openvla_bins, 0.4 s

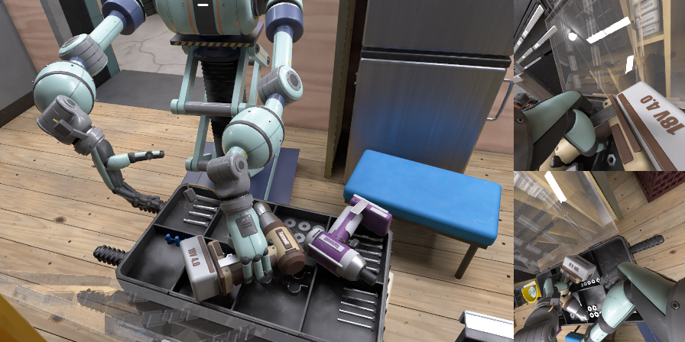R -212 18 750, 98 12 17, -17 94 30, 96, tips 15 -9 124, 21 102 125, 4 103 125, -12 103 122. L -25 210 745, 0 78 62, -45 -56 70, 19, tips 15 -31 123, 20 -66 125, 4 -65 125, -12 -68 121. Camera 1252, -6 -76 -65

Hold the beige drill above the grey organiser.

128 128 128 128 128 128 255 128 128 128 128 128 128 128 128 128 128 128 128 123 105 121 148 125 134 0 128 128 128 128 129 127 128 128 128 128 128 128
